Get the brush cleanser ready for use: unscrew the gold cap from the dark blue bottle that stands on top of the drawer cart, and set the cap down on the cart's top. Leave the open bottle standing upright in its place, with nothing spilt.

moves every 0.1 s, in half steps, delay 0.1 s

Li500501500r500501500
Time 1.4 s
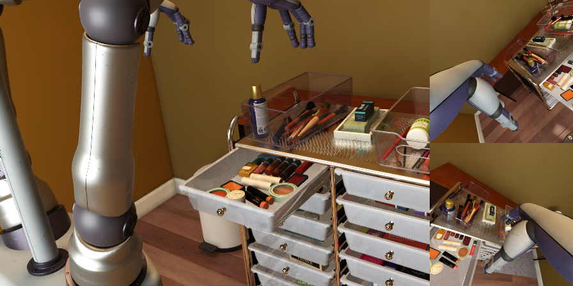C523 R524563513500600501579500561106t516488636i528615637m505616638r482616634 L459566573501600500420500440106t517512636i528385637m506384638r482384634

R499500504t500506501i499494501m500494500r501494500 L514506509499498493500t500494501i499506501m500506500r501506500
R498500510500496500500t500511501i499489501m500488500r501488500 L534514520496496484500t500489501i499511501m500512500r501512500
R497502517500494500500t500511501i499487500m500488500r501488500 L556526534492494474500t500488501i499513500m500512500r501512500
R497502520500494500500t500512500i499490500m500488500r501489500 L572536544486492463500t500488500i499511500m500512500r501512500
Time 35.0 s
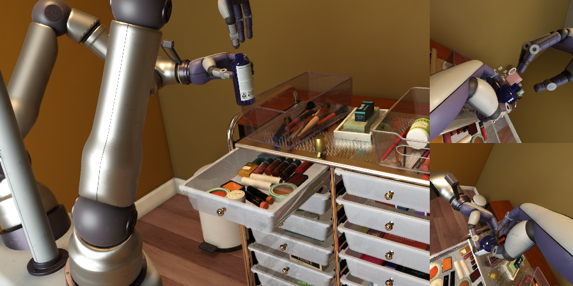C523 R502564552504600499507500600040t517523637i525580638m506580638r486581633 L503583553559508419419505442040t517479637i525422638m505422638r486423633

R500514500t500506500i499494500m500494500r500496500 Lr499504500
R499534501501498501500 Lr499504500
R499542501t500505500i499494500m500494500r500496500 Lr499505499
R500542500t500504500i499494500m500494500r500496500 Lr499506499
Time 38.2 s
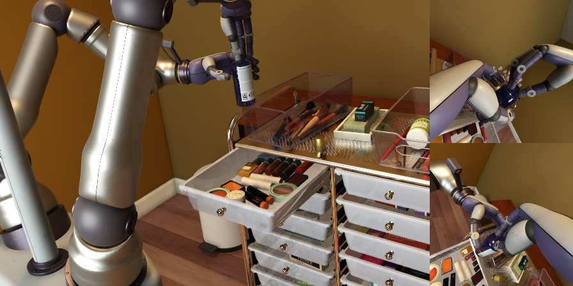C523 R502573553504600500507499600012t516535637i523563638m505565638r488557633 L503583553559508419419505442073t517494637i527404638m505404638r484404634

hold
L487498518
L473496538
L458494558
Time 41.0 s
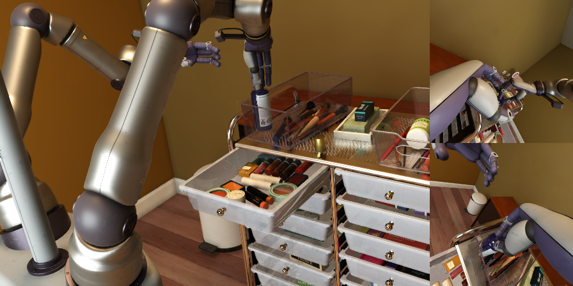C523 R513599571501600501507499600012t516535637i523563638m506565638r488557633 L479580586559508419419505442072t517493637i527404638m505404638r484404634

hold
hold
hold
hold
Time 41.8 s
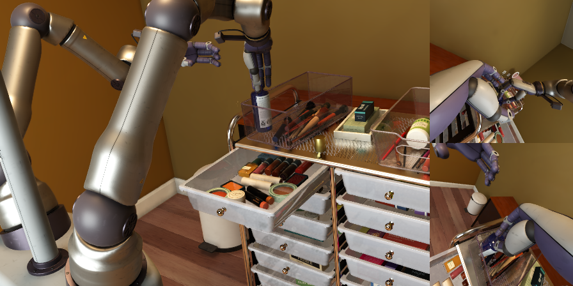C523 R512600571501600501507499600012t516535637i523563638m505565638r488557633 L479580586559508419419505442072t517493637i527404638m506404638r484404634

R494508503
R496508501501498499500
R497510500501498499500
R497510500
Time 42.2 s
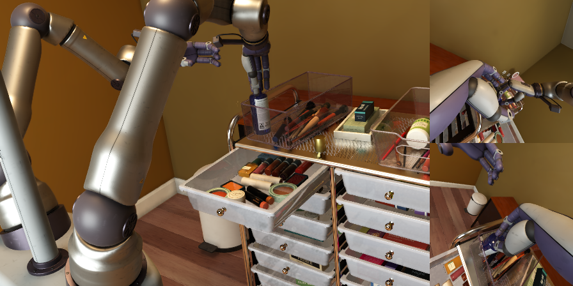C523 R511602571502600502506497600012t516535637i523563638m506565638r488557633 L479580586559508419419505442072t517493637i527404638m505404638r484404634

R500510500
R500510500
R500512500
R500510500
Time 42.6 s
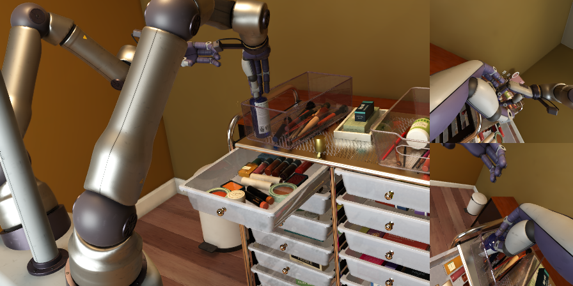C523 R511604571502600503506497600012t516535637i523562638m506565638r488557633 L479580586559508419419505442072t517493637i527404638m506404638r484404634

R500500500t502516495i499491497m500493497
Rt502517495i499490497
hold
hold
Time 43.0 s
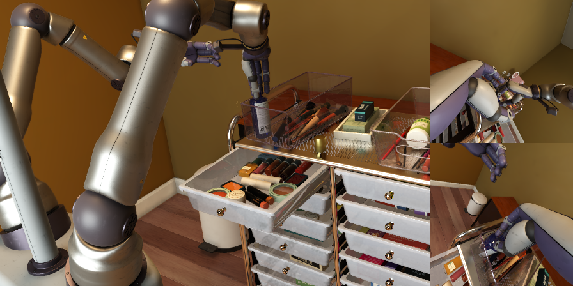C523 R511604571502600503506497600012t516535637i523562638m505565638r488557633 L479580586559508419419505442072t517493637i527404638m506404638r484404634

hold
hold
Rt502514496i499492497
Rt501507499i500496499m500497499
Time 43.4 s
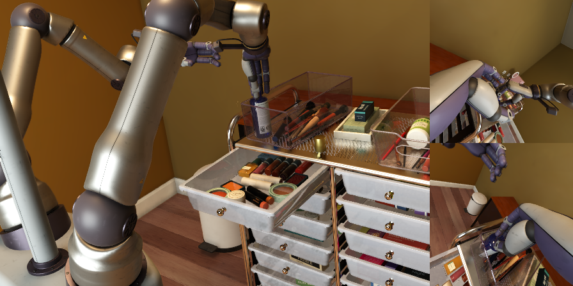C523 R511604571502600503506497600012t516535637i523562639m505565638r488557633 L479580586559508419419505442072t517493637i527404638m506404638r484404634

Rt500499500i500501500m500501500
Rr500501500
Rt500499500i500502500m500502500r500502500
Rt500499500i500502500m500502500r500503500
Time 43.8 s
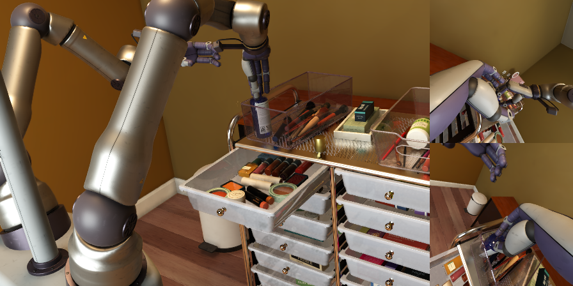C523 R511604571502600503506497600015t516533637i523564639m505566638r488557633 L479580586559508419419505442072t517493637i527404638m505404638r484404634

Rt500497500i500503500m500504500r500504500
Rt500493499i501511499m500508499r499510500
Rt500488499i501515499m500513499r498521500
Ri501514500m500511500
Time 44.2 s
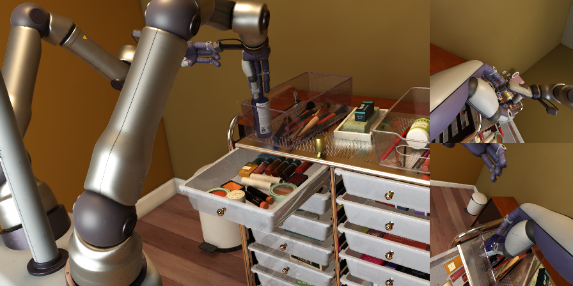C523 R511604571502600503506497600027t516528637i524571638m505573638r487566633 L479580586559508419419505442072t517493637i527404638m505404638r484404634

Rt500495500m500507500r499513500
Ri500503500
hold
hold
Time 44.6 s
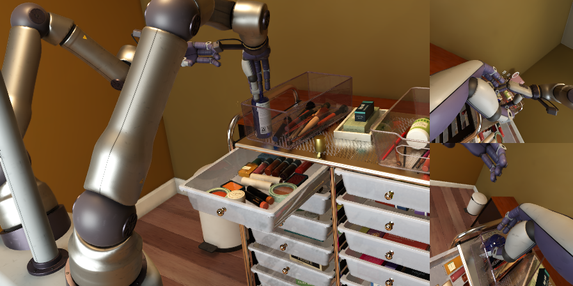C523 R511604571502600503506497600044t516521637i525582638m505582638r485582633 L479580586559508419419505442072t517493637i527404638m506404638r484404634

hold
R500486500
R499464499
R497446494
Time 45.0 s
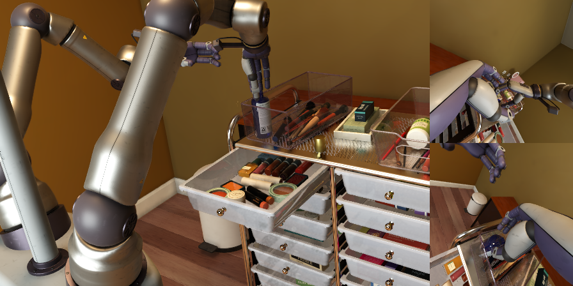C523 R511602571502600503506497600044t516521637i525582638m506582638r485582634 L479580586559508419419505442072t517493637i527404638m505404638r484404634

R494440489
R486444477
R478454463
R469464449
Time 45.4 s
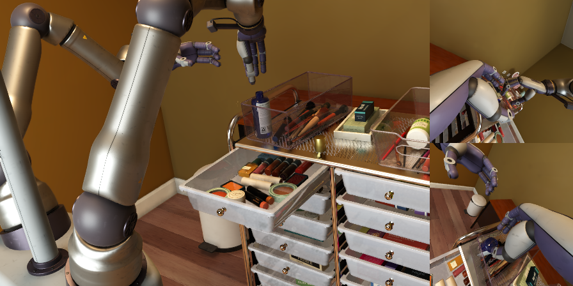C523 R509590567502600503506497600044t516521637i525582638m505582638r485582634 L479580586559508419419505442072t517493637i527404638m506404638r484404634

R462470439
R464476443
R471482456
R482488473
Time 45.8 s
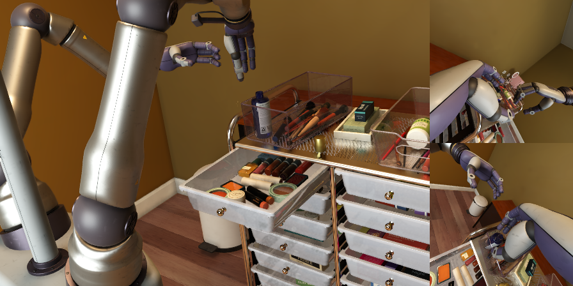C523 R502584556502600503506497600044t516521637i525582638m505582638r485582634 L479580586559508419419505442072t517493637i527404638m506404638r484404634

R494496489
hold
hold
hold
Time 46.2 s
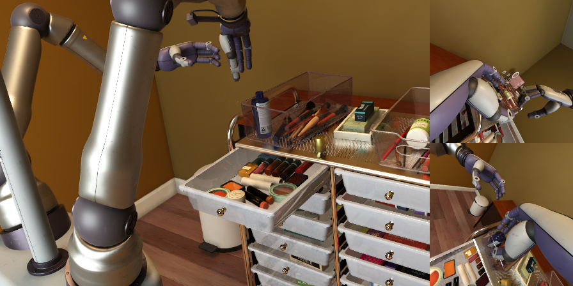C523 R500583553502600503506497600044t516521637i525582638m505582638r485582634 L479580586559508419419505442072t517493637i527404638m506404638r484404634

hold
hold
hold
hold
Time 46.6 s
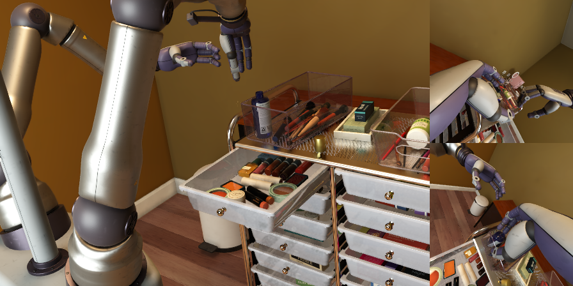C523 R500583553502600503506497600044t516521637i525582638m506582638r485582634 L479580586559508419419505442072t517493637i527404638m506404638r484404634

hold
hold
hold
hold
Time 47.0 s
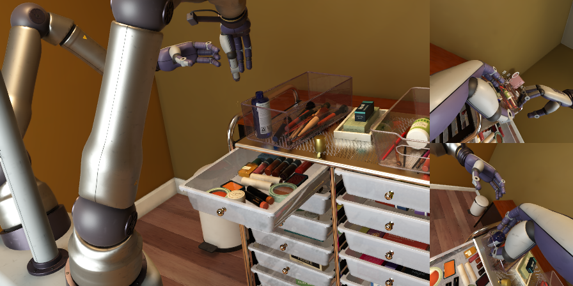C523 R500583553502600503506497600044t516521637i525582638m506582638r485582634 L479580586559508419419505442072t517493637i527404638m505404638r484404634

hold
hold
hold
hold
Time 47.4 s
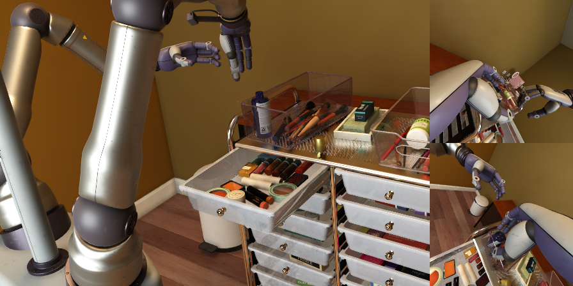C523 R500583553502600503506497600044t516521637i525582638m505582638r485582634 L479580586559508419419505442072t517493637i527404638m506404638r484404634

done
